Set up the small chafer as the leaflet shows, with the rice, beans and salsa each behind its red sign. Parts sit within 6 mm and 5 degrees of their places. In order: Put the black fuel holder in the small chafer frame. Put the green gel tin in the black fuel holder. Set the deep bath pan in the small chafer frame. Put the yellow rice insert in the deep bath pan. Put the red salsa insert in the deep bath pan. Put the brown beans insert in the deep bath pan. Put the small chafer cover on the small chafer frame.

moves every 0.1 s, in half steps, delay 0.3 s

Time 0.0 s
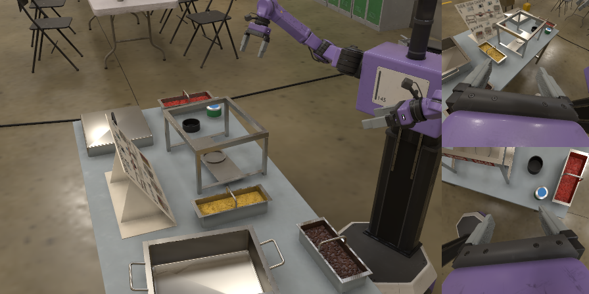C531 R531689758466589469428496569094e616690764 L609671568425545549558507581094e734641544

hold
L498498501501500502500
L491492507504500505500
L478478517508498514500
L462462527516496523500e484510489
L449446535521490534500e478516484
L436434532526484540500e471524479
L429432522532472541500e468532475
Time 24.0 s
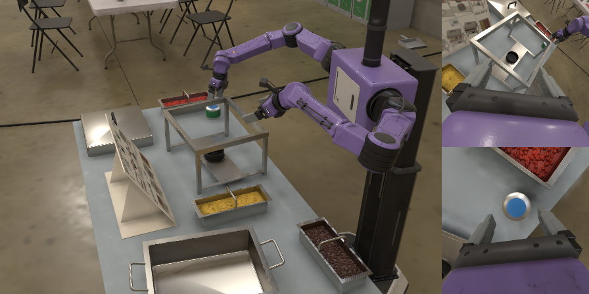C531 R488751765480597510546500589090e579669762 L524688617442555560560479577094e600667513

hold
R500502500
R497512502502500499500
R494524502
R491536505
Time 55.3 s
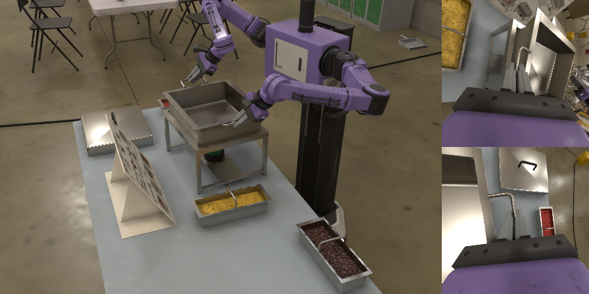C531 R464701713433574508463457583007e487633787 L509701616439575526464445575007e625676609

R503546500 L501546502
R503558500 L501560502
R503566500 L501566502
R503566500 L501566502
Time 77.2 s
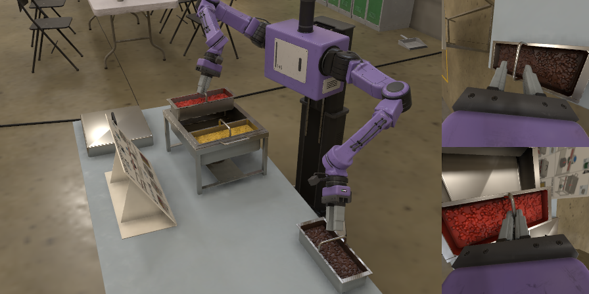C531 R476704687469584456421451463007e483641793 L581744524489573432473564572035e646676614

R502536503
R502542503
R502544503
R502536503
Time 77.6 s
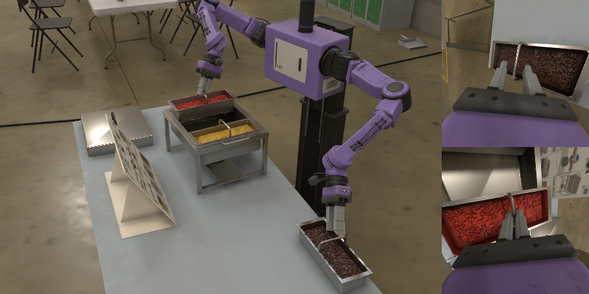C531 R476707687469584456421451463007e482642792 L581744524489573432473564572035e646676614

R504526502
R504514502
R504506502
hold
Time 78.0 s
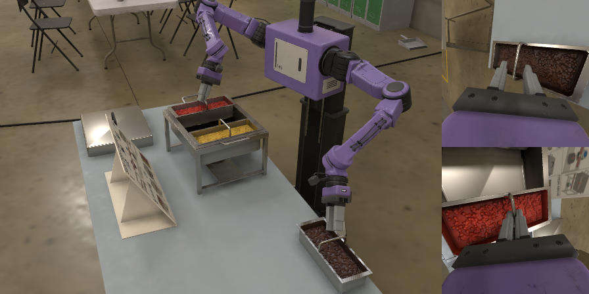C531 R476714687469584456421451463007e481644791 L581744524489573432473564572035e646676614

R501500504
hold
hold
R500504503503500500528
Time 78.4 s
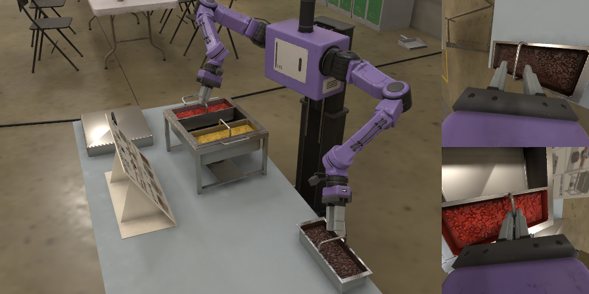C531 R476716687469584456421451463007e481645791 L581744524489573432473564572035e646676614

hold
R501502502
R502498503
R507484509
R511468517
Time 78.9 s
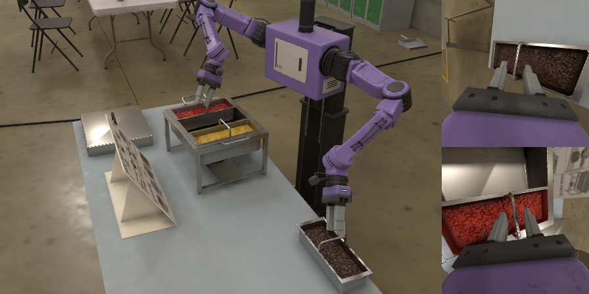C531 R476716687468584457421451463035e481644790 L581744524489573432473564572035e646676614

R511444530
R502426542498502501500
R472422549498504507500
R436428555497506510500
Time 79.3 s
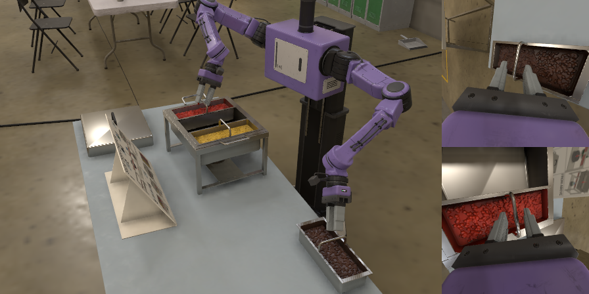C531 R477715688468585457421451463035e481644791 L581744524489573432473564572035e646676614

R399452556497508512500
R368474555498510514500
R352500554499512516500
R344516550499512516500
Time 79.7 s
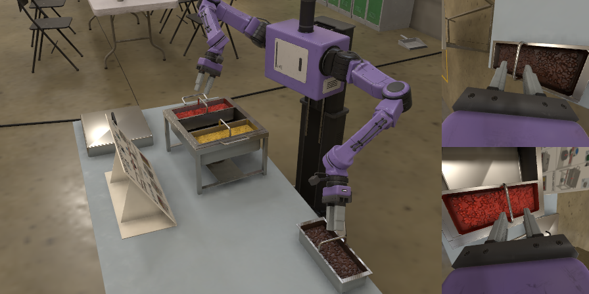C531 R475704695466583456422449464035e484642801 L581744524489573432473564572035e646676614

R346532549499510516500
R347544548501510514500
R348554550501510514500
R350562548501510514500
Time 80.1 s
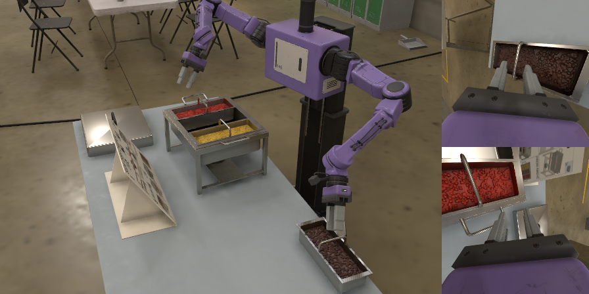C531 R452702703457580458424443470035e485647809 L581744524489573432473564572035e646676614

R353568549501510514500
R356572549501510514500
R360576551504510515500
R362580551504510515500
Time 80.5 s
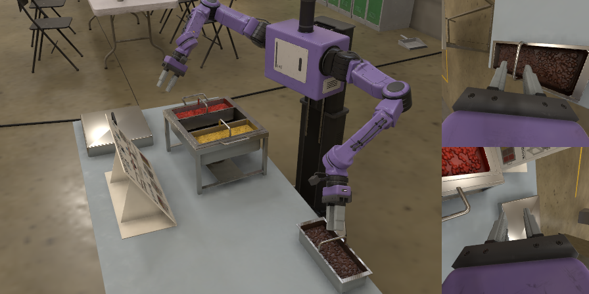C531 R432708709451577460426438472035e484651810 L581744524489573432473564572035e646676614

R367584553505510516500
R371590555504510518500
R376594559505512519500
R381596559505514519500
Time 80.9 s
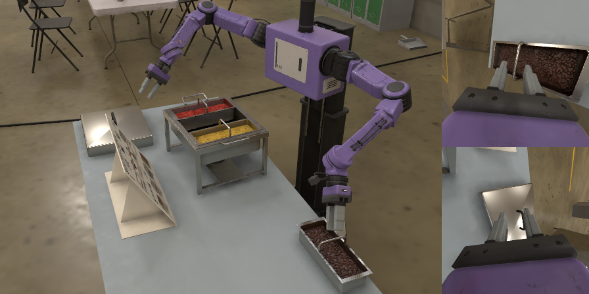C531 R409721717443574464430433476035e480657806 L581744524489573432473564572035e646676614

R394592559508514519500
R409586553509514518500
R430570537507510515500
R449554522
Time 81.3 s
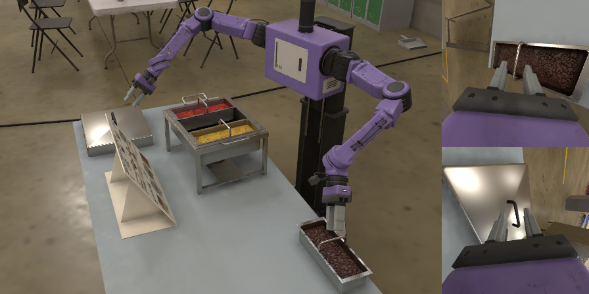C531 R390734725434569469434428478035e477664799 L581744524489573432473564572035e646676614

R468534507
hold
hold
hold
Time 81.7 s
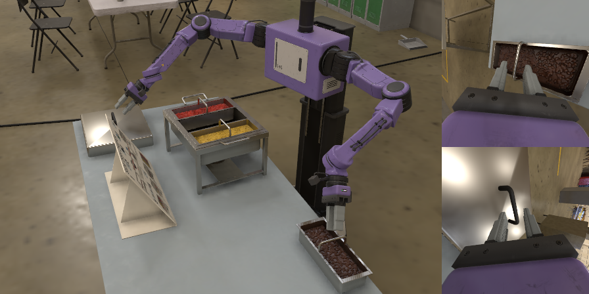C531 R379745731428565475438424479035e475670793 L581744524489573432473564572035e646676614

hold
hold
hold
hold
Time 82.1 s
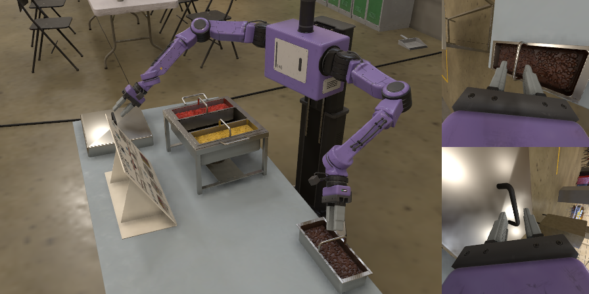C531 R378746731428565476439424479035e474671792 L581744524489573432473564572035e646676614

R499502498
hold
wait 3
R492506496 L497508492
R484514492e500506487 L493518485e479510493
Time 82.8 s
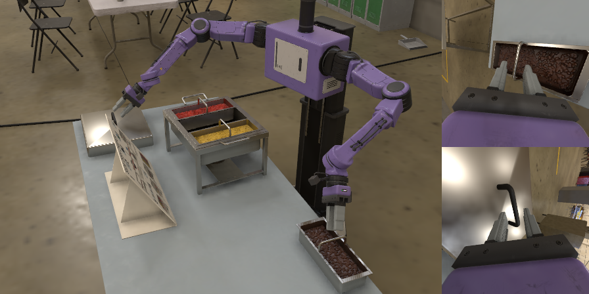C531 R378746731428565475439424479035e474671792 L581744524489573432473564572035e646676614

R475522487e495526464 L490530475503500500500
R468528485500502500500 L489538470
R468530485 L491538469
R470524488 L494532472
R479516493 L497520480
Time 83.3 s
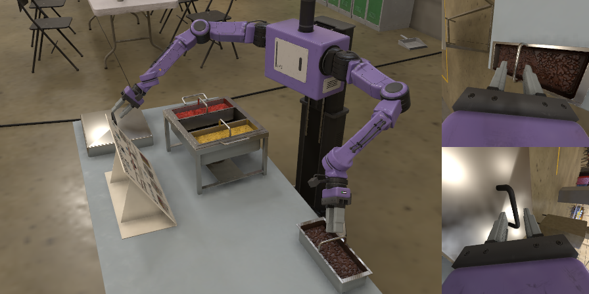C531 R375748730428565475439424479035e474674787 L580746522489573432473563573035e643678613

hold
R494504499
hold
hold
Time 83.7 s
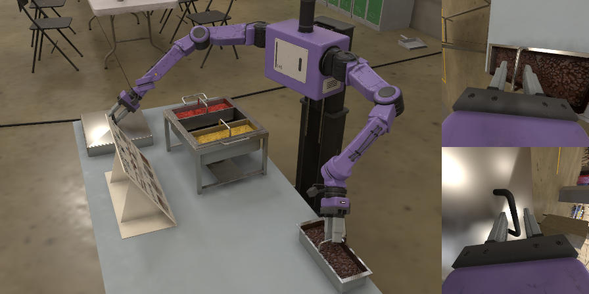C531 R371752728428565476439424480035e474678782 L579751517489573433473563573035e638680612

hold
hold
hold
L500500500
hold
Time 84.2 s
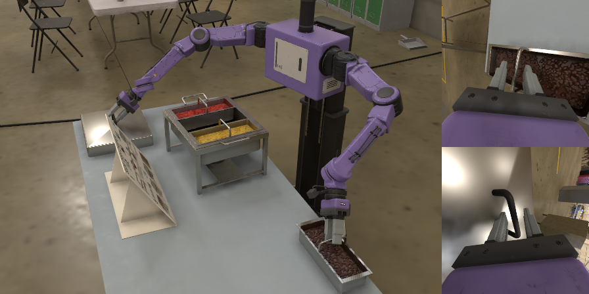C531 R371752728428565476439424480035e474679781 L579751517489573433473563573035e638680612

hold
R500500500500500500464 L500502500500500500464
hold
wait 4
R501490502 L500492500
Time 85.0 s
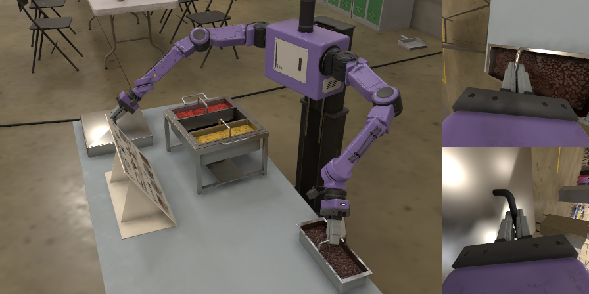C531 R371753728428565476438424480011e474679781 L579752517489573433473563573007e638680612

R502476503 L500478503499502498500
R514458512 L494458518499508498500
R536440527 L485434542500516500500
R557436544 L472412572498526501500
R573438555 L463392599497534502500
R572452553 L454388617497540502500
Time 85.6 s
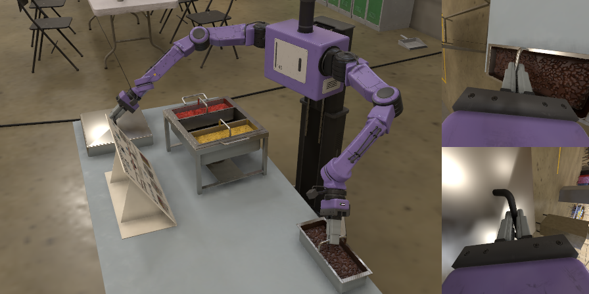C531 R371750728428565476438424479011e474675785 L579750517489574434475562574007e640679612

R562464543 L446390623497544502500
R545476528 L443394625500544503500
L439398626498542501500
R515490509 L438398629500540503500
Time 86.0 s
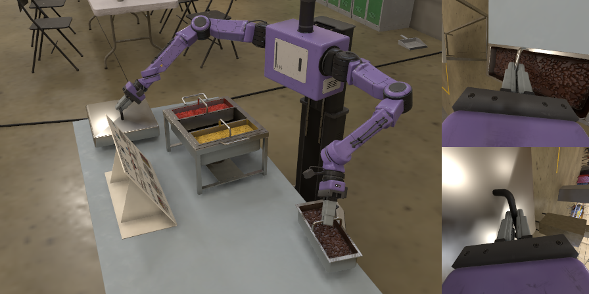C531 R381742735428565476439424479011e476667800 L574737531478574436487562577007e652676617

L435400632497538502500
L435404632497538502500
L432406631497536502500
L431408632498534504500
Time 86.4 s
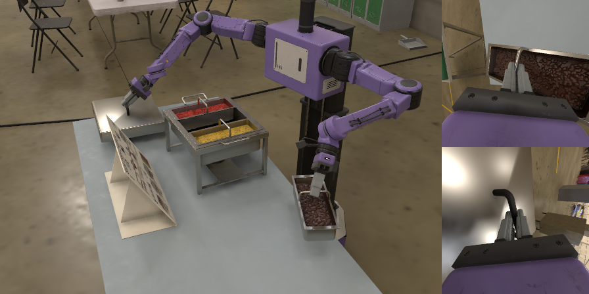C531 R385740738428565476438424479011e478666804 L565723549465574443504562579007e658676621

L430410631500534503500
L428412632498534501500
L426414633498534501500
L423416636497534502500
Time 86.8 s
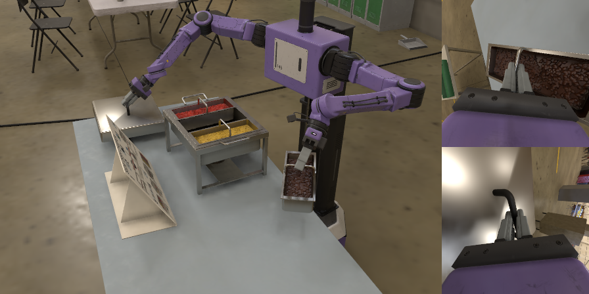C531 R385740738428565476438424479011e478666804 L555711568455574450517562576007e659676621

L422418634498532504500
L420422635498532504500
L420426635498532501500
L418432635498534501500
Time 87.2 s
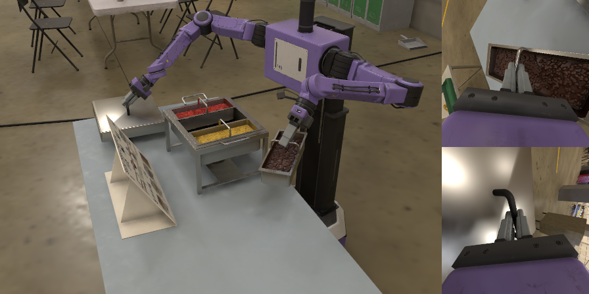C531 R385740738428565476438424479011e478666804 L543700587447574459530562573007e654673618

L416436636498534501500
L413440636497534502500
L413444636497534502500
L412450637498536501500e392458485
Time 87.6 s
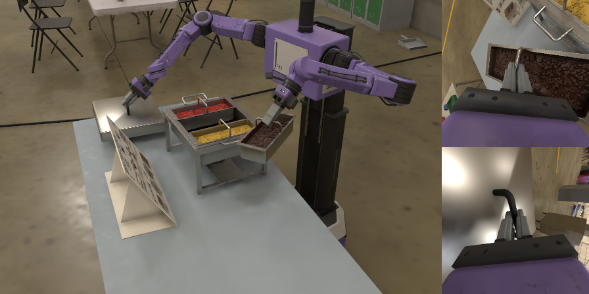C531 R385740738428565476438424479011e478666804 L531690606441574468542562567007e643667614

L409456637500536503500
L406464636500538503500
L403472636500540503500
L403484636498542501500
